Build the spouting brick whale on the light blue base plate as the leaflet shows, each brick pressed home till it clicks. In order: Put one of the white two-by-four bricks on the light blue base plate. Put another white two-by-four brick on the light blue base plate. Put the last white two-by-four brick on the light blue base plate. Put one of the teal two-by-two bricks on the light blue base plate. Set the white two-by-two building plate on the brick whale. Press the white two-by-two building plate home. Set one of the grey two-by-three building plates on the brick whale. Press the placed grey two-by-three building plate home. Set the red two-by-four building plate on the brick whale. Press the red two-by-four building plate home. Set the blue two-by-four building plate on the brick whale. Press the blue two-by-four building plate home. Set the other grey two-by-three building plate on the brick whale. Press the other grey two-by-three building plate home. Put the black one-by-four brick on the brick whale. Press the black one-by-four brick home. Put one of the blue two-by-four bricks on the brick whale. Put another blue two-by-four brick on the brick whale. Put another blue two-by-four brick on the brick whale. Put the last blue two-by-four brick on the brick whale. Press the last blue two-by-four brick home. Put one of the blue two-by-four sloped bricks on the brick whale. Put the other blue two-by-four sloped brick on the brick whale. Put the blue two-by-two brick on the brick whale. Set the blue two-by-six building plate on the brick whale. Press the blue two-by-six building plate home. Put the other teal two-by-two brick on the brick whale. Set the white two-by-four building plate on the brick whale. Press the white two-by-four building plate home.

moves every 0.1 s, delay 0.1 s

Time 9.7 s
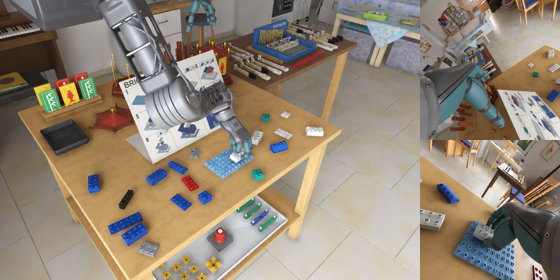C538 R530673461502600500569499428025t514527624i525567625m507568625r490542558e483587401 L493589538499600501425500434096t515512623i521394624m504394625r487393622e411548586

hold
hold
R500501500499500502500
R500503501497501503500
R500503501t506538483i496480493m498480491
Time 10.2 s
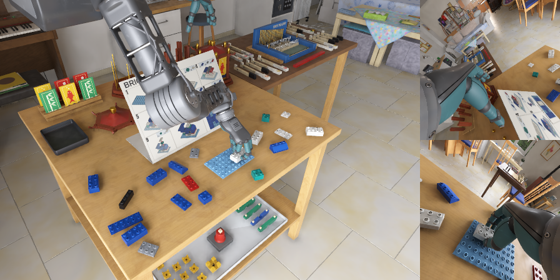C538 R530674460500600499569499428025t514527624i525567625m507568625r490543556e483587401 L493589538499600501425500434096t515512623i521394624m504394625r487393622e411548586

R499503502499501502500
hold
R499500501
R498501499
R499501497
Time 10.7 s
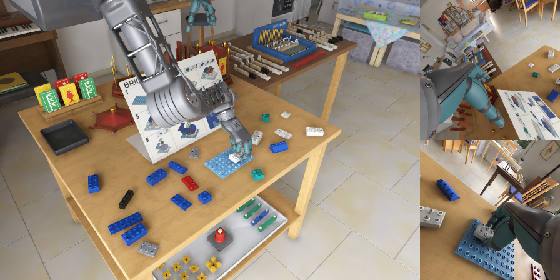C538 R529674461498600498568499427025t515527624i523567625m505567625r490543556e483588403 L493589538499600501425500434096t515512623i521394624m504394625r487393622e411548586

R502501497
R504501499
R502501501
R499501502
R497504501
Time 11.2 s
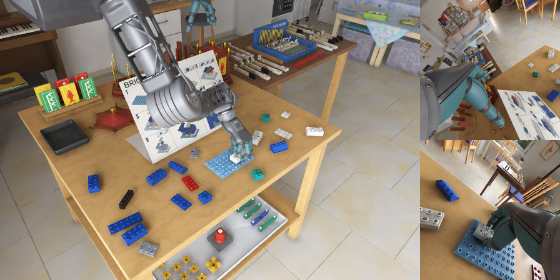C538 R530675460498600498568499427025t515527624i523567625m505567625r490543556e483588403 L493589538499600501425500434096t515512623i521394624m504394625r487393622e411548586

R496509500
R495513499
R493516498499499501500
R493515498
R493513498
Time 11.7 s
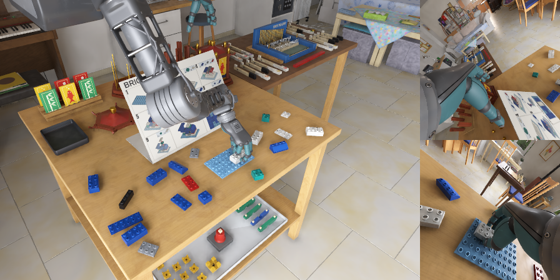C538 R530676461499600497569498427025t515527624i523567625m505567624r490543556e482589404 L494589538500600501425500434096t515512623i521394624m504394625r487393622e411548586

R493513498500500502500
hold
hold
R496505500500500501500t502521494i500490498m500491497
R499499500500500500500t500501500i500500501m500499500
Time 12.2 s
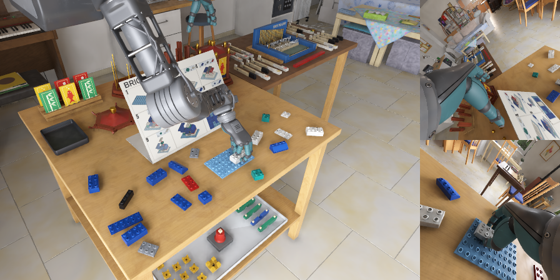C538 R530676460499600497569499427025t515527624i523567625m505566624r490543556e482589404 L494589538499600501425500434096t515512623i521394624m504394625r487393622e411548586

R500499501t500498500i500502500m500502500 L498500500
Rt500496500i499504500m500503500
R501499501t500489499i500510499m500510500r500499502
Rt500477499i500522500m500523500r500498506
R500496500t500477500i501522500m501523501r500497507
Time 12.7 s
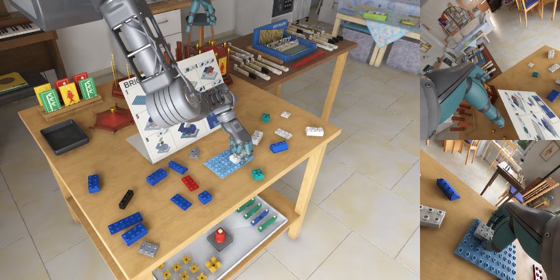C538 R530675461499600497569499427042t515518624i523575625m505575625r490542557e482589404 L493589538499600501425500434096t515512623i521394624m504394625r487393622e411548586

R500492500t500485500m501515500r500498506
R500486500t500495500r500499504
R503482500r500500503
R512481504500497500500e511492497
R525484508500493500500
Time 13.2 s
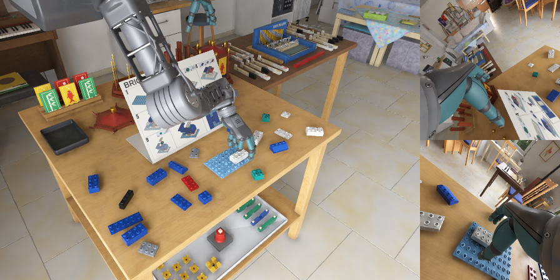C538 R531670461499600497569499428080t515499624i523594625m506594625r490540565e483588402 L493589538499600501425500434096t515512623i521394624m504394625r487393622e411548586

R538491514501487500500
R544498516501483500500
R547501517501480500500
R548502517501480499500
R549502517501480499500
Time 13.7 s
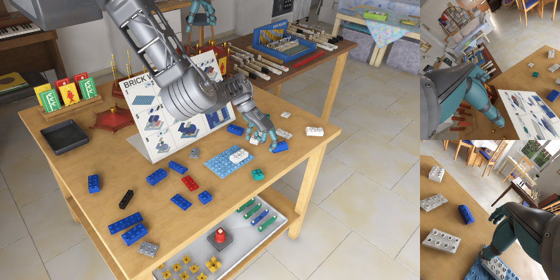C538 R550667468499600498585500448080t515499624i523594625m506594625r490540566e491584405 L493589538499600501425500434096t515512623i521394624m504394625r487393622e411548586

R548502518501480500500e519492516
R548502518501479500500e519491517
R548502517502480500500e518491519
R543502515502482500500
R538502514501484500500
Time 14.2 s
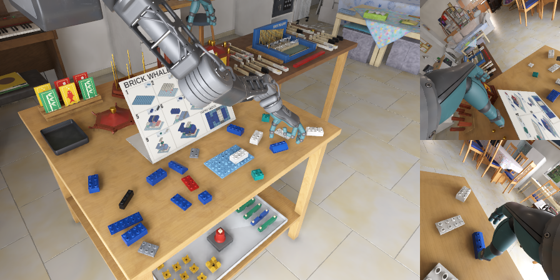C538 R575668477500600499598500480080t515499624i523594625m506594625r490540566e500580414 L493589538499600501425500434096t515512623i521394624m504394625r487393622e411548586

R529502511501490500500
R522501508501495500500
R511501504
hold
hold
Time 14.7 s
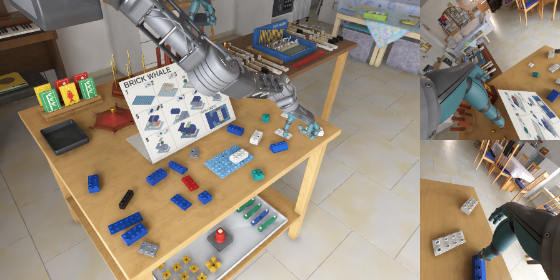C538 R586668481499600500600501493080t515499624i523594625m506594625r490540566e505578424 L493589538499600501425500434096t515512623i521394624m504394625r487393622e411548586

hold
hold
B504500500
R500500500 B516500500
B533500500
B548500500
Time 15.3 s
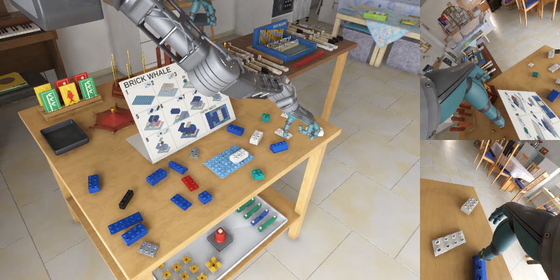C538 R587669481499600500600501492080t515499624i523594625m506594625r490540566e506578425 L494590539499600500425500434096t515512623i521394624m504394625r487393622e412548588

B555500499
B554500499
B546500500
B531500500
B514500500
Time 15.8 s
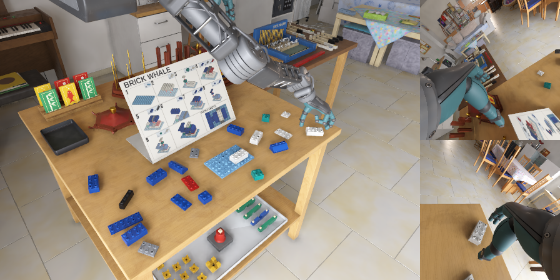C538 R607668499500600500600500492080t515499624i523594625m506594625r490540566e525578441 L514589556499600501425500434096t515512623i521394624m504394625r487393622e431548604

hold
hold
hold
hold
hold
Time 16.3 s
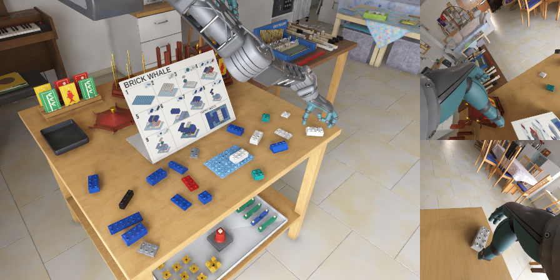C538 R608668500500600500600500492080t515499624i523594625m506594625r490540566e527578443 L516589558499600501425500434096t515512623i521394624m504394625r487393622e433548606

hold
R500503500
R499505501
R498507501
R499507501
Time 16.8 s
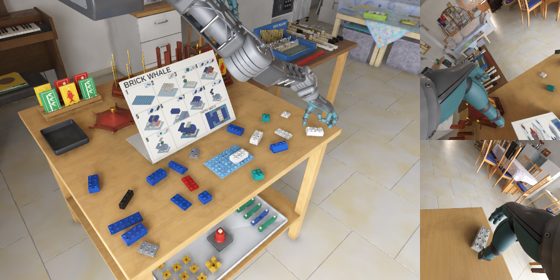C538 R609669501500600500600500492080t515499624i523594625m506594625r490540566e527579444 L516589558499600501425500434096t515512623i521394624m504394625r487393622e433548606

hold
R500502500
hold
hold
hold
R500507500499499500500t500501500
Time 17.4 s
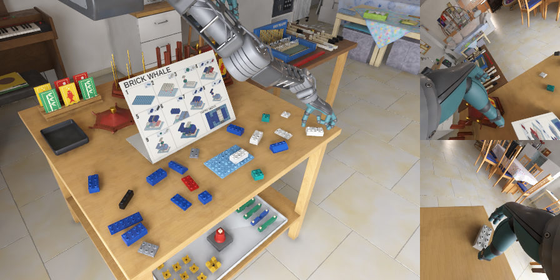C538 R608671501500600500600500492080t515499624i523594625m506594625r490540566e527579445 L516589558499600501425500434096t515512623i521394624m504394625r487393622e433548606

R501514500t501508501i500496500m500496500
R500516501500499500500t500503500i500497500m500497500
R500511501t500510500i500495500m500495500r500500499
R500506500t500498500i501500500m500499500r500500501
Ri500501500m500501500r500500501
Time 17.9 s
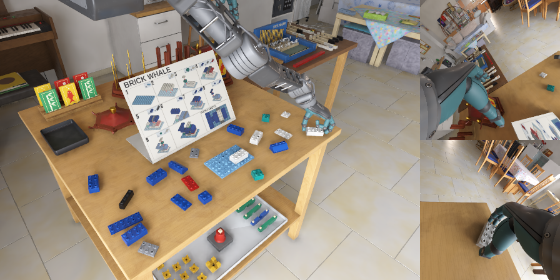C538 R608676501500600500600500493068t515507625i523590625m506590625r490540565e526580450 L516589558499600501425500434096t515512623i521394624m504394625r487393622e433548606

Ri500501500
Rm500501500
hold
Rt500503500i500495500m500495500
hold
Ri500495500m500495500
Rt500503500i500495500m500495500
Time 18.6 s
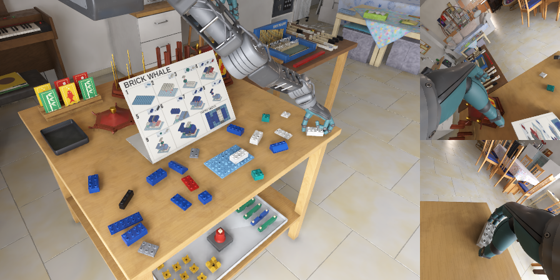C538 R609677501500600500600500493067t515505625i524587625m506587625r490540566e526580451 L516589558499600501425500434096t515512623i521394624m504394625r487393622e433548606

Rt500503500i500495500m500495500
Rt500503500i500495500m500495500
Rt500498500i500499500m500495500
Rt500502500i500499500m500499500r500500499
Rt500505500r500500497
Rt500506500i500498500
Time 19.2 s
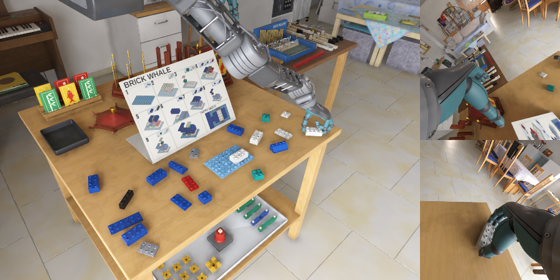C538 R609677501500600500600500493062t515505625i524582625m506581625r490540566e526580451 L516589558499600501425500434096t515512623i521394624m504394625r487393622e433548606

R500498500m500499500r500500497
R500494500i500497500m500498500r500501497
R501487500
R501480499
R494477499500499500500
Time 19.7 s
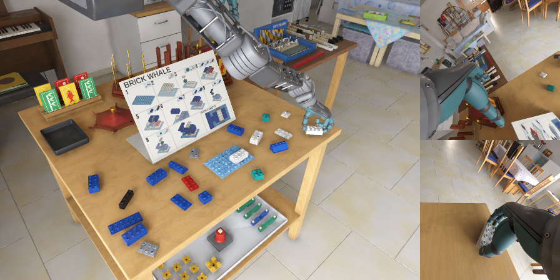C538 R608674501500600500600500493061t515506625i524582625m506582625r490541561e526580449 L516589558499600501425500434096t515512623i521394624m504394625r487393622e433548606

R481479498500497500500
R465485496500493500500
R453491493500489500500e492493453
R446496490500486500500e492490452
R444498487500485500500e491487454
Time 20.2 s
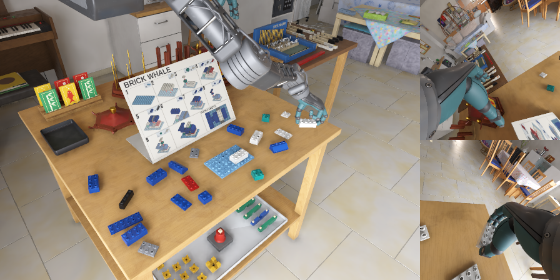C538 R597666499500600500600500502061t515506625i524582625m506582625r490541561e524578431 L516589558499600500425500434096t515512623i521394624m504394625r487393622e433548606

R445500483500485501500e491485457
R447499479500485501500e492480459
R449499476501485501500e493477461
R449499474501485500500e493475464
R449500473500485500500
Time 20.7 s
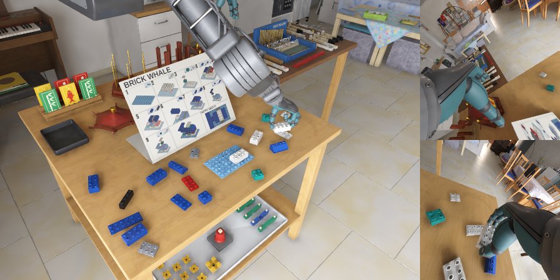C538 R569665490500600500596500527061t515506625i524582625m506582625r490541561e520569409 L516589558499600500425500434096t515512623i521394624m504394625r487393622e433548606

R449500474500485501500
R449500474500485501500
R449500474500485501500
R449500474500485500500
R450501475500485500500
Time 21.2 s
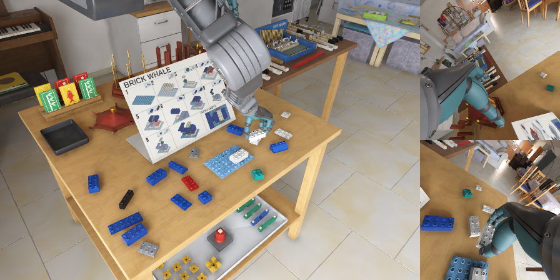C538 R544665477500600500586500551061t515506625i524582625m506582625r490541561e517557395 L516589558499600500425500434096t515512623i521394624m504394625r487393622e433548606

R457503478500487500500e498485490
R468507484500490501500
R482508491500494501500
R492508496
R498505499
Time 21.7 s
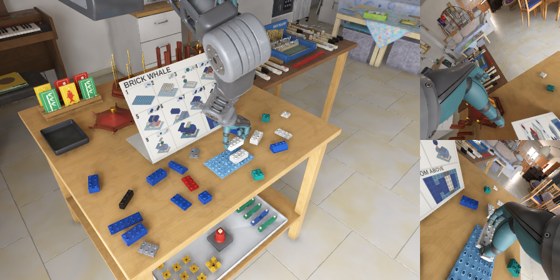C538 R525667467500600500574500567061t515506625i524582625m506582625r490541561e515551390 L516589558499600501425500434096t515512623i521394624m504394625r487393622e433548606

hold
hold
hold
R500509500499501499500t501514499i499493499m500493498
R500517500499501498500t502528497i499486499m500487497r500500499
R498516501499501498500t504541491i498479497m500481495r500501498
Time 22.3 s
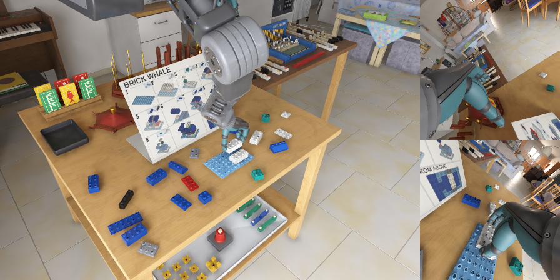C538 R525669467500600499574500567060t515507625i524582625m506582625r490541561e514553391 L516589558499600501425500434096t515512623i521394624m504394625r487393622e433548606

R499508501t503541491r500501497
R501502500t503542490i498478496m499479495
Rr500501497
hold
hold
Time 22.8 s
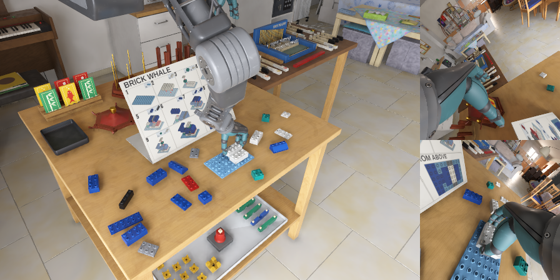C538 R524674467502600499575500567057t516509625i523581626m506581625r490542558e512558391 L516589558499600501425500434096t515512623i521394624m504394625r487393622e433548606

hold
R500502499501500501500
R501503499
R501503498501500501500
R501502499
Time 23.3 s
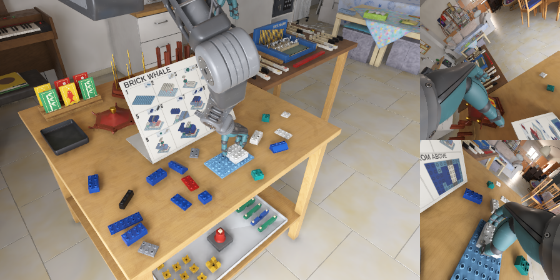C538 R525675467501600499575500567057t516509625i523581626m506581625r490543556e511558391 L516589558499600501425500434096t515512623i521394624m504394625r487393622e433548606

R501502499
R502502501
R500501500
R498501498
R499501499
